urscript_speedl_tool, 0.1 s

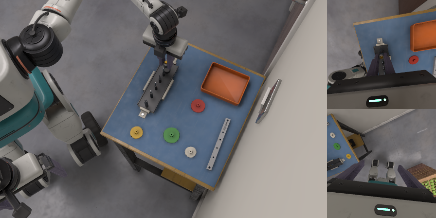R -328 850 88, 0 100 0, -85 0 -53, 128. L -23 1079 520, 0 100 0, 89 0 -46, 18. Base. Camera 1950, -3 95 31, 100 3 0

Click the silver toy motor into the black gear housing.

speedl(in_tool([0.000, 0.000, 0.000, 0.00, 0.00, 0.00]), a=5) # right
rq_move(0) # right
speedl(in_tool([0.001, -0.001, 0.073, 0.00, 0.00, 0.00]), a=5) # left
rq_move(255) # left
set_base([0.000, 0.000, 0.00])
